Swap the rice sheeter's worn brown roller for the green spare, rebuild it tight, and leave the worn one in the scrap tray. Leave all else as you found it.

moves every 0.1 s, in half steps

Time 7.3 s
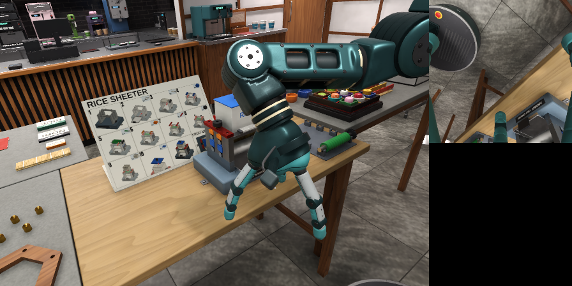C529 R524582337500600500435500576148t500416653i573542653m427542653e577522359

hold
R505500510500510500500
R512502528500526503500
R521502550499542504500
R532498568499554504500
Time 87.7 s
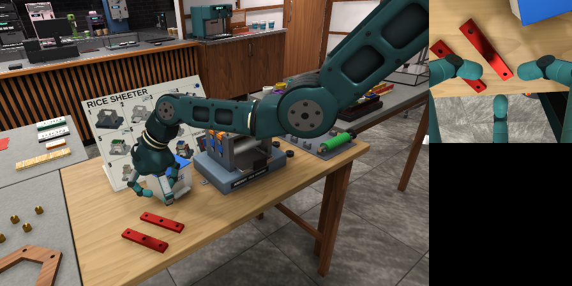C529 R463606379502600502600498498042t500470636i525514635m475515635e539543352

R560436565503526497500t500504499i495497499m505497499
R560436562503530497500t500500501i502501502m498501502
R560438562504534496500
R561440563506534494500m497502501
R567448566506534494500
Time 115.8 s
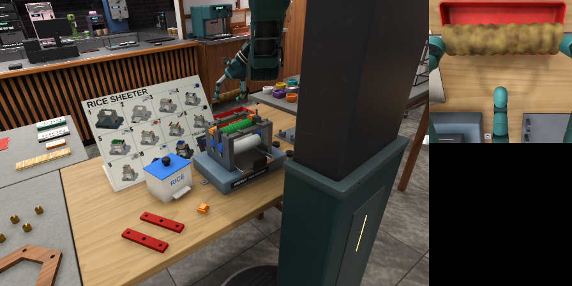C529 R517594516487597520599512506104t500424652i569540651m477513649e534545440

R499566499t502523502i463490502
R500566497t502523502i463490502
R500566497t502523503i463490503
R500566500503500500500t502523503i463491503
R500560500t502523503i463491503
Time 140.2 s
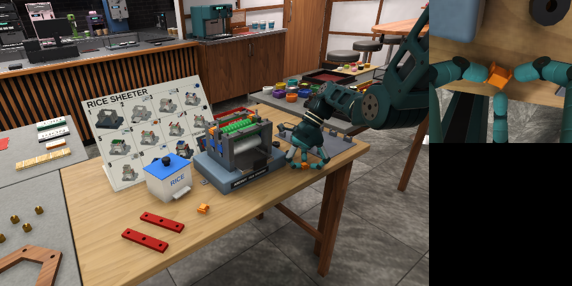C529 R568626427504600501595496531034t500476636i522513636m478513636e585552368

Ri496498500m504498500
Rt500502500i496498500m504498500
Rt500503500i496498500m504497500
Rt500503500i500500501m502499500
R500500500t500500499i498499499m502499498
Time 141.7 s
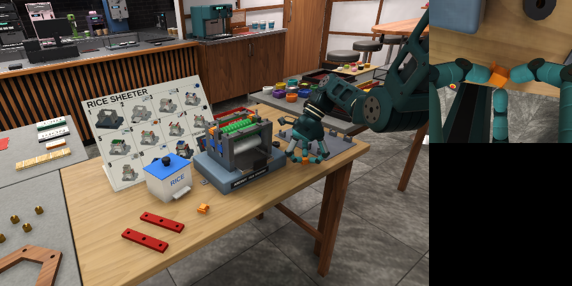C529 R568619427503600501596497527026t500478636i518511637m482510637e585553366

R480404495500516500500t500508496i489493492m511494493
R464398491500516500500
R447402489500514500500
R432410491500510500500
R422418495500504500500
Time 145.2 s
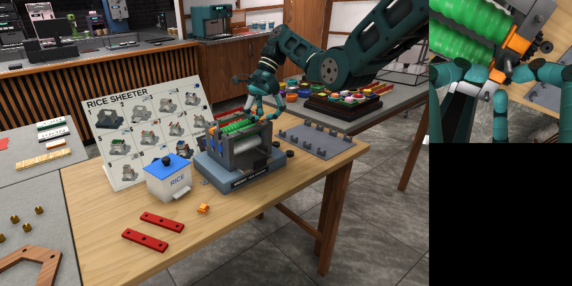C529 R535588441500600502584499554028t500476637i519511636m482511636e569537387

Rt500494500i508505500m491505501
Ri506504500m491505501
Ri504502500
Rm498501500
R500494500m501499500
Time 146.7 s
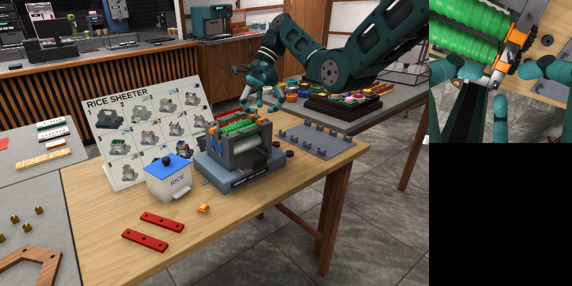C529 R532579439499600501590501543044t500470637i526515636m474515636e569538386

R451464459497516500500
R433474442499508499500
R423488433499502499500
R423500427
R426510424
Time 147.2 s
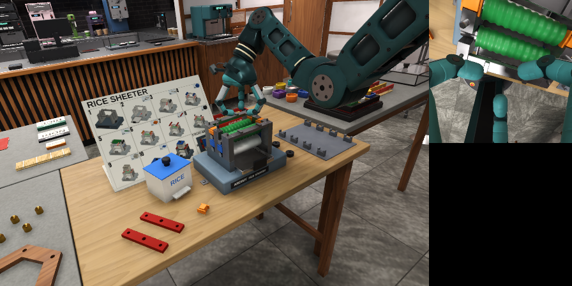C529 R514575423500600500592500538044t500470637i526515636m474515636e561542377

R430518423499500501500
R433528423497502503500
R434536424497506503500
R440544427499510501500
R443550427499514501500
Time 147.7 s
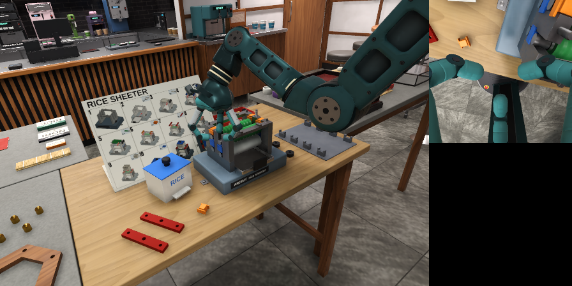C529 R497584402499600499594502533044t500470637i526515636m474515636e557548364

R450558428497520500500
R456566433497522500500
R462578439499524501500
R467586447499526501500
R478592460499524501500
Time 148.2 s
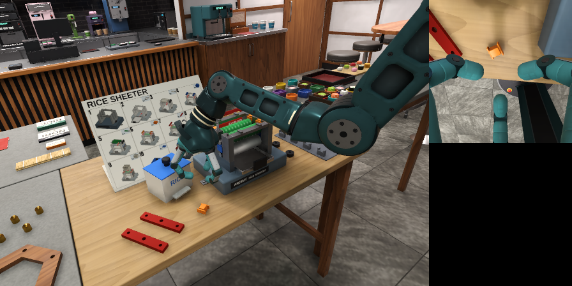C529 R487602387499600497599502514044t500470637i526515636m474515636e558553352

R485592469499520501500
R492578482500512500500
R498558493
R499530499
R500510500500500503500
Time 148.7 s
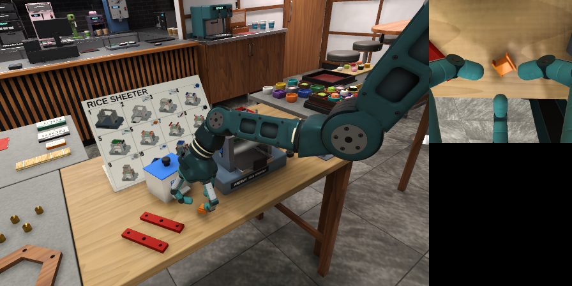C529 R485620382499600497600502504044t500470637i526515636m474515636e558553349

hold
hold
hold
hold
R500512500
R500524500500498500500
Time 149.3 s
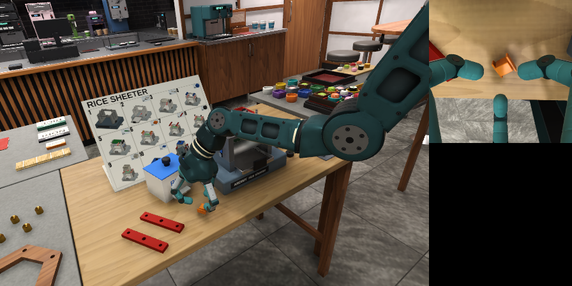C529 R485621382498600497600502504044t500470637i526515636m474515636e558554349

R500530500500496497500
R501526501
R501516499500498500500
hold
hold
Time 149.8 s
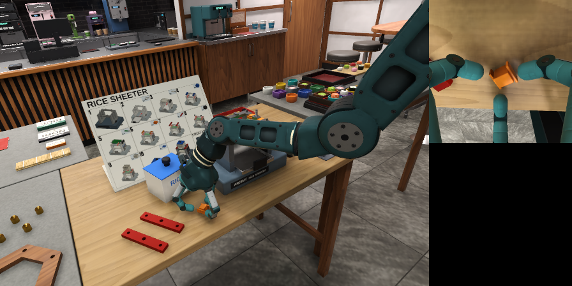C529 R485626382499600497600501507044t500470637i526515636m474515636e557553350

hold
Rt500505500i496498500m504497500
R499500501
Rt500505500i496498500m504497500
Rt500503500i496498500m504497500
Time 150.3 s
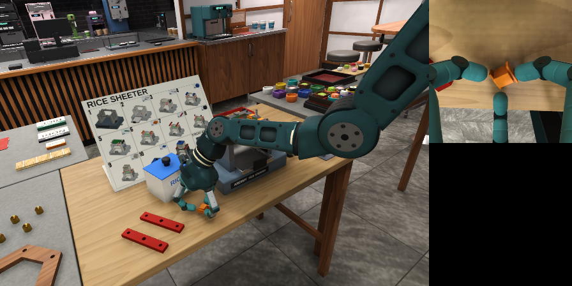C529 R485626382499600497600502507035t500475636i523513636m478513637e557553350

Rt500503500i496498500m504497500
Ri496498500m504497500
Rt500503500i496498500m504497500
Rt500504500i496498500m504497500
Rt500500499i499499499m502499498
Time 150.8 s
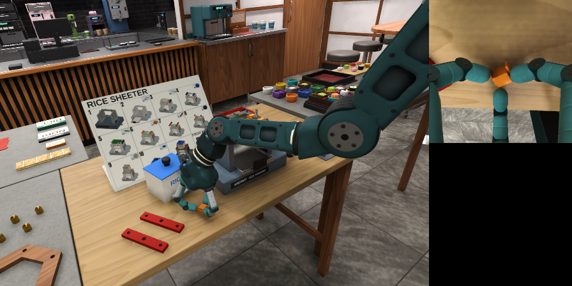C529 R485626383499600497600502507026t500478637i519511637m482510638e557553350

Rt500503497i495497496m506496495
Rt500506495i491495493m510494492
Rt500507495i490494493m511494492
hold
Ri490494494
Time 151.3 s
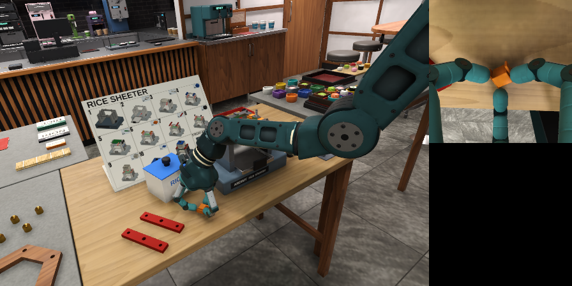C529 R485626383499600497600502507026t500478636i518511636m482510637e557553350

Rt500507496
hold
R500494500
R500482500
R500466503500504500500
R502448504500510500500
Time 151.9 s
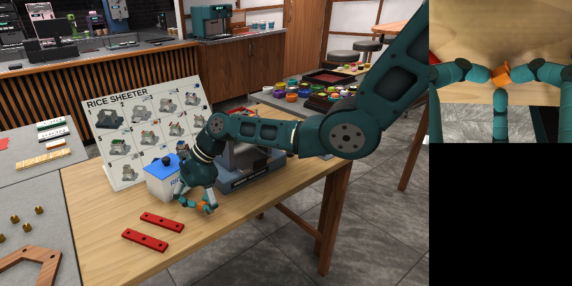C529 R485622383498600497600502506026t500478636i518511636m482510637e558553350

R506428511500516500500
R512412519499522499500
R515404534500528497500
R520408546500532497500
R523412557500530500500
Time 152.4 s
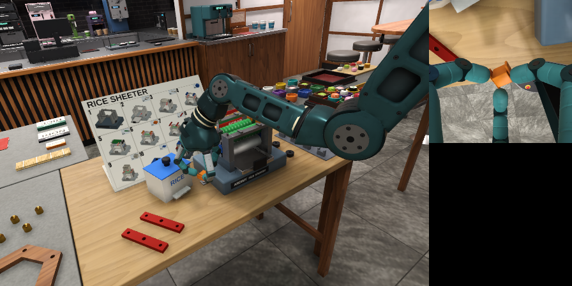C529 R488600390498600497599501484026t500478636i518511636m482510637e559554351

R524416562500526500500
R524422564500522500500
R523432569500518500500
R526452571500516497500
R533478575501516499500
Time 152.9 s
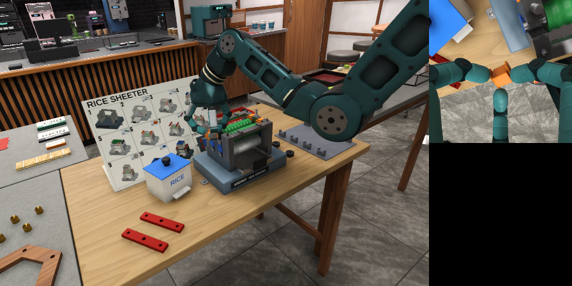C529 R494582406497600497594502466026t500478636i518511636m482510637e556549360

R534504568500516500500
R528516554500514500500
R518516533500510500500
R507510515
hold
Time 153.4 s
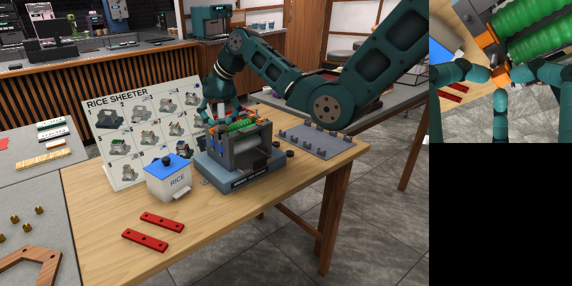C529 R501583420497600497589502454026t500478636i518511636m482510637e558548365

hold
hold
R503502497504500498500
R504506496506498500500
R501512496504498501500
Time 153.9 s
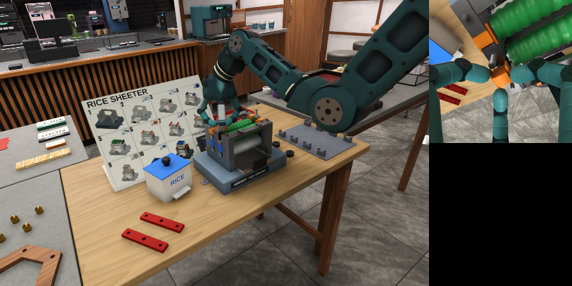C529 R501584419497600500589502455026t500478636i518511636m482510637e558549364

R500518497
R499520499
R500518500
R500512500
hold
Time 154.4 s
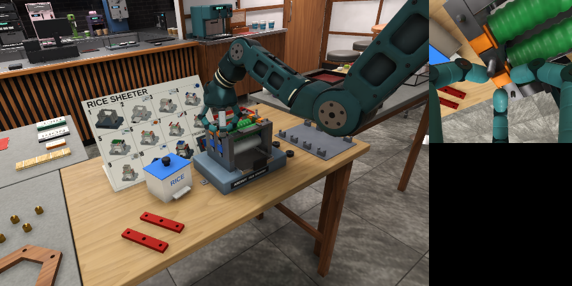C529 R501588419497600500589503455026t500478636i518511636m482510636e559549363

hold
Rt500504498i495497497m506496496
Rt500501500i499500500m501500500
Rt500499500i501500500m499500500
Rt500498500i502501500m498501500
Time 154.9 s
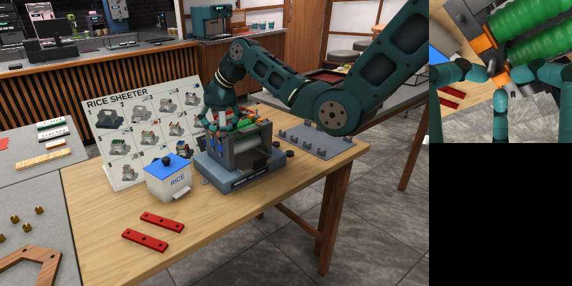C529 R501588419497600500589503455026t500477636i519511636m483510636e559549363

Rt500497500i503501500m497502501
Rt500496500i503502500m496502501
Rt500492501i506503500m491505501
Rt500494500m490506501
Rt500497500m490506501
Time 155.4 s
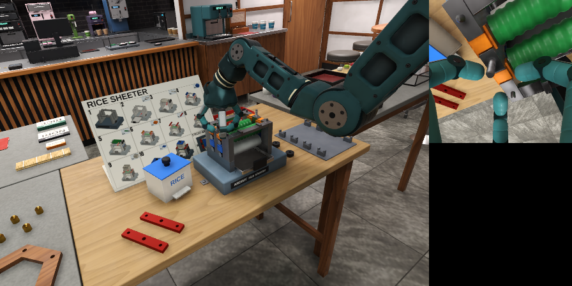C529 R501588419497600500589503455041t500470637i524514636m476514636e559550363

Rm496502501
R500492500t500501500m501499500
R500482500
R500480500
hold
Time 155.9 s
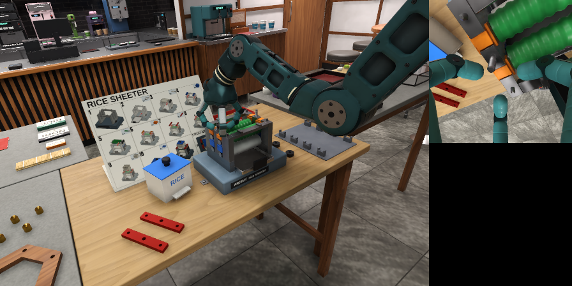C529 R501585419497600500589503455044t500470636i526515636m473515637e559549363

R500496500
hold
hold
R482490481500496500500t500498500i502501500m499501500
R463482457501490499500
R445482436500482497500
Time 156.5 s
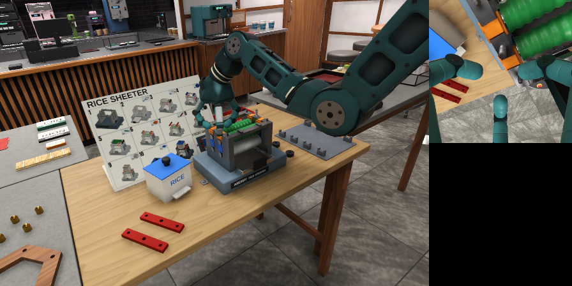C529 R499584417497600500590503457045t500469636i526515636m473515637e557549362

R432488427500476497500
R423500424501472499500
R420516427500472500500
R423532430499474499500
R426544433499474499500
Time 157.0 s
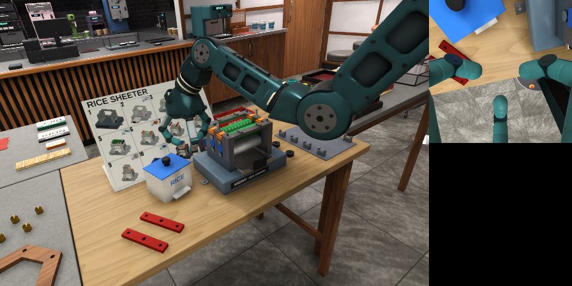C529 R478585395499600500598501481047t500468637i527516636m473516637e548547357

R429554435500476500500
R433560437500478500500
R440564435500480500500
R447562436500482500500
R459552447499486501500
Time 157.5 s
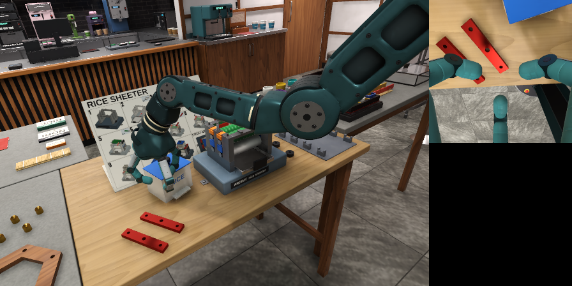C529 R461601378501600500600499501047t500468637i527516636m473516637e539543352

R471538461500490503500
R485520481501494501500
R496506493
hold
hold
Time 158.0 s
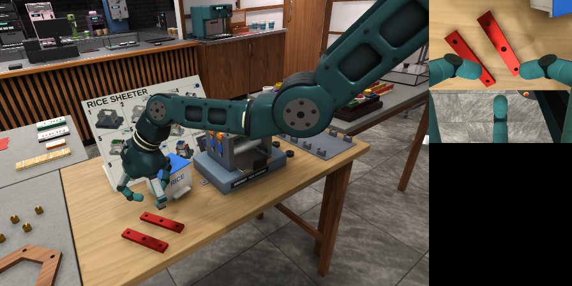C529 R457606373501600501600499506047t500468637i527516636m473516637e536541350

R501504501
R500518500e501518501
R500534500e499536501
R500548500e499544501
R499552501e499540501
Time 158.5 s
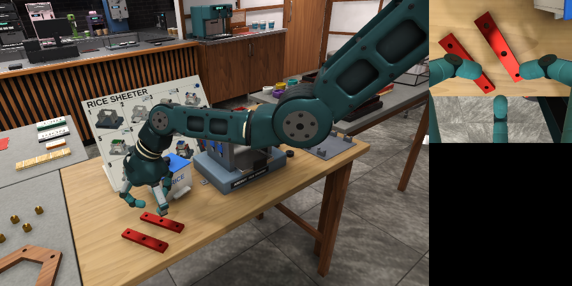C529 R457613373500600501600500506047t500468637i527516636m473516637e536547350

R500548500e499540501
R500540500e500542500
R500532500e501544501
R500518500e503534500
hold
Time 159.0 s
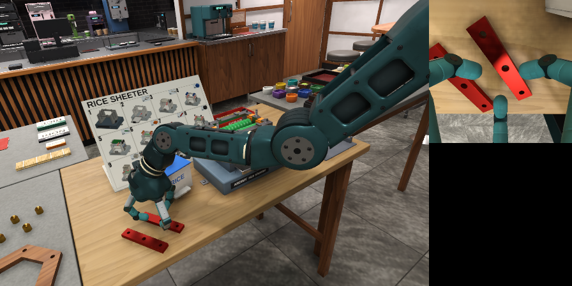C529 R457623373500600501600500506047t500468637i527516636m473516637e536558350

hold
hold
hold
R500514500
R500528500497498500500
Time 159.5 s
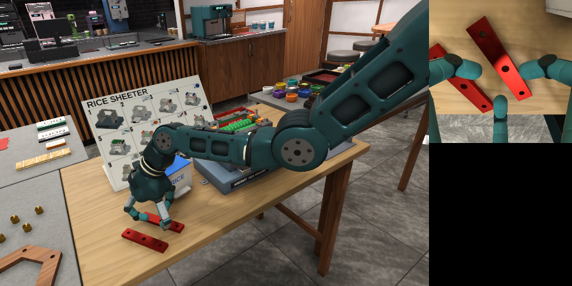C529 R457624373500600501600500506047t500468637i527516636m473516637e536558350

R500532500
R499528499499498501500
R500518497
hold
hold
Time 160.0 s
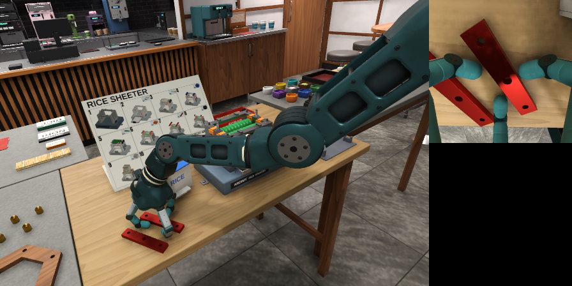C529 R457629372500600499600500508047t500468637i527516636m473516637e535557351

Rt500502500i498499500m503499500
Rt500507500i493496500m507496500
Rt500511500i490494500m510494500
Rt500512500i490494500m511494500
Rt500510500i502501500m505497500
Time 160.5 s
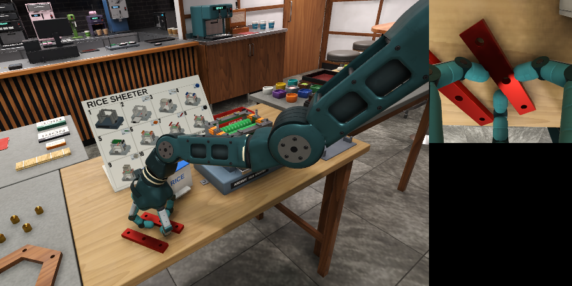C529 R457629372500600499600500508031t500477637i522513637m480512638e535557351

Rt500498499i497498498m502499498
R503504500t500499496i491495494m505497495
Rt500501495i486492492m508496493
Rt500505496m510494493
R500500500
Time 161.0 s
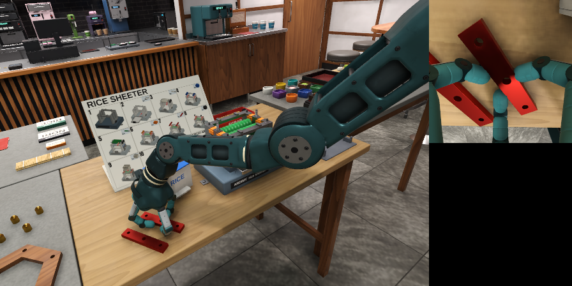C529 R457629372500600499600500508029t500478635i522513636m482510636e535557351

R500498500t500504498m509495494
R500488500
R499474501
R502452507500504500500
R509434514500506500500
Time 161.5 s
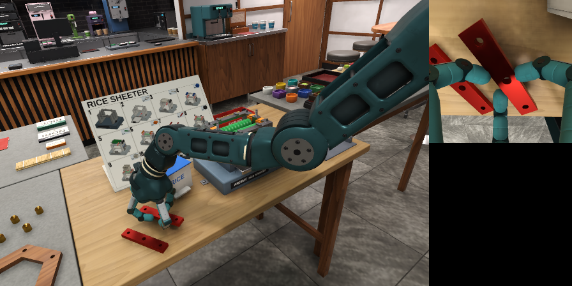C529 R458622373500600499600500506029t500479635i523513636m483510636e536558350

R516418529500510500500
R527408545500514500500
R537408557500518500500
R544414564500520497500
R550422567500520497500
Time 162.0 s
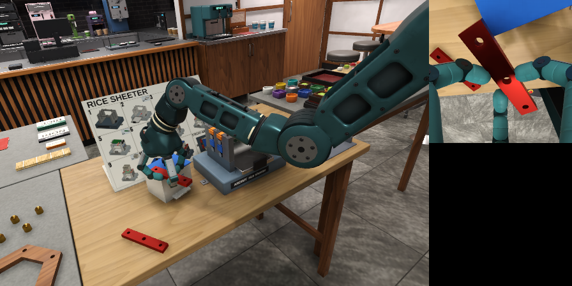C529 R465601385499600499600501493029t500479635i523513636m483510636e540559355

R556428569500520500500
R564436569500520500500
R568442570500520497500
R574448570500518497500
R580454570500518500500
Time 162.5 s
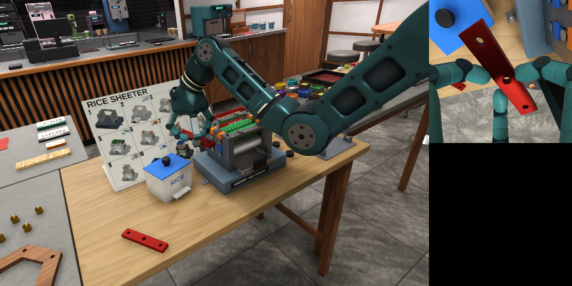C529 R484583405499600499596501474029t500479635i523513636m483510636e545559364

R583464570500516500500
R585470570500516497500
R585478570500514497500
R587484571500512500500
R588492573500510500500
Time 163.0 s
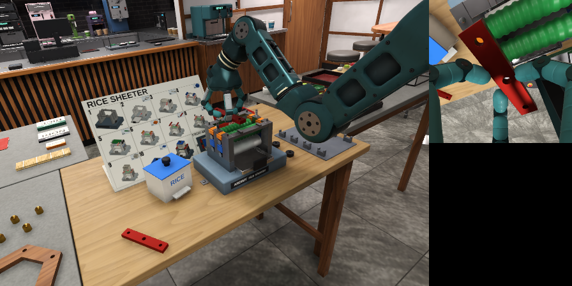C529 R505577422499600499593500462029t500479635i523513636m483510636e554558373

R588498573501510499500
R584504574501508499500
R578508571500508500500
R562512559500506500500
R544514544500504500500
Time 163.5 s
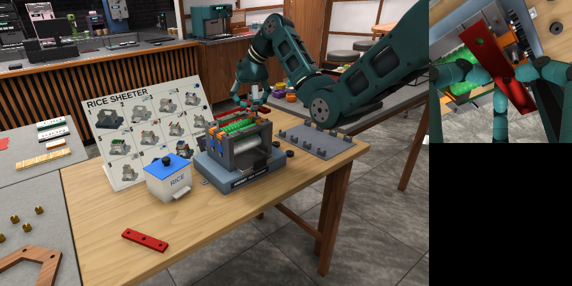C529 R527579442499600499589500455028t500479635i523513636m483510636e564556382

R522508523
R507502507
hold
hold
hold
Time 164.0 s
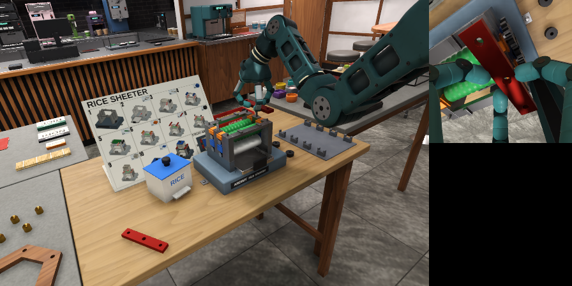C529 R529580444499600499589500455028t500479635i523513636m483510636e566556384

R500504500501502499500
R497510500500504497500
R497522497
R499530499
R500532500
